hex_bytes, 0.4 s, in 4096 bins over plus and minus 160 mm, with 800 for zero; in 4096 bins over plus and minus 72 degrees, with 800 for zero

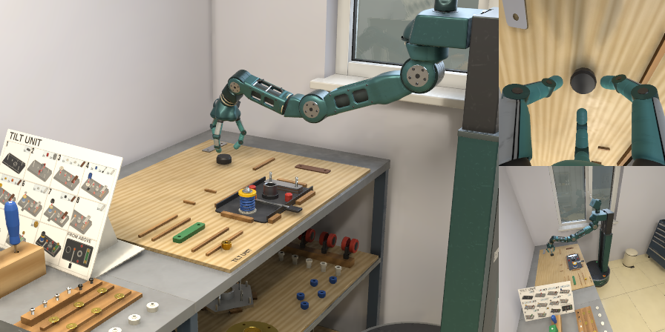R -84 770 2455, -6 100 3, 61 6 -79, 64, tips 0 -41 152, 34 20 152, -35 20 153. Base. Camera 1629, 0 33 95, 100 0 0

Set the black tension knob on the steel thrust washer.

7F882491B80B80880091E800800800800800800800800800800800800
